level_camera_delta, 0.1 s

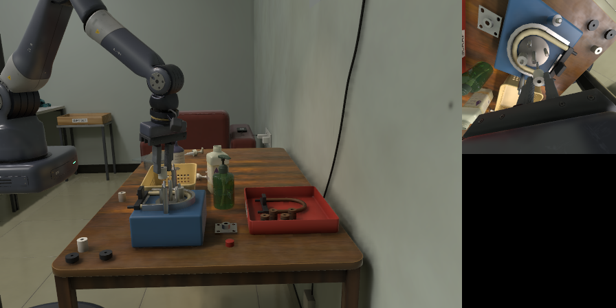R -181 241 905, -12 99 11, -70 0 -71, 22. Base. Camera 414, 0 23 97, 100 2 0

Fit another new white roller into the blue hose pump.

R499502500500499500478 B500500500
